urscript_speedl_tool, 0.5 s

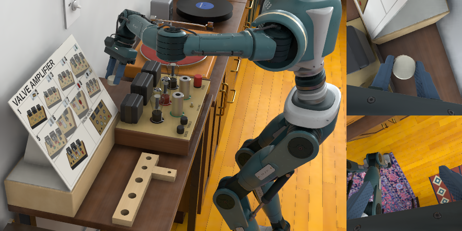R 412 776 2104, 0 100 0, 41 0 91, 110. L -168 914 1594, -28 93 -25, -68 -1 73, 34. Base. Camera 1848, 2 55 83, 100 -4 0

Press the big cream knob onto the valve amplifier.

speedl(in_tool([0.000, 0.000, 0.000, 0.00, 0.00, 0.00]), a=5) # right
rq_move(0) # right
speedl(in_tool([-0.107, -0.137, -0.141, -0.04, -0.01, 0.12]), a=5) # left
rq_move(255) # left
set_base([0.000, 0.000, 0.000])
